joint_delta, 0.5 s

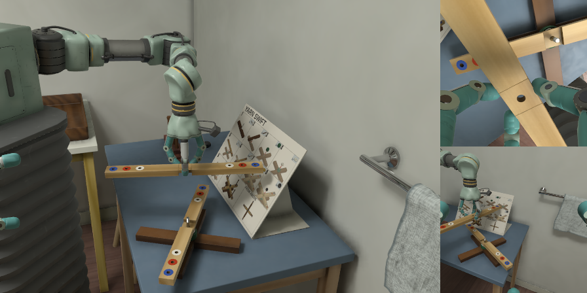R joints 14 29 27 134 -105 95 -118, 390 -199 1168, 43 90 -7, 82 -43 -39, 142, tips 0 -82 147, 71 41 147, -71 41 147. L joints 82 62 -87 121 -130 106 -33, 411 299 966, 1 0 -100, 52 -86 1, 36, tips 0 30 147, 19 -13 144, -19 -14 145. Torso joints 418. Base. Camera 929 -554 1477, -40 82 -42, 89 45 2

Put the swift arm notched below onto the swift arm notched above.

R499500501501501500500500 L446400464399471421402485t500485495i494510496m507513495 B500500500
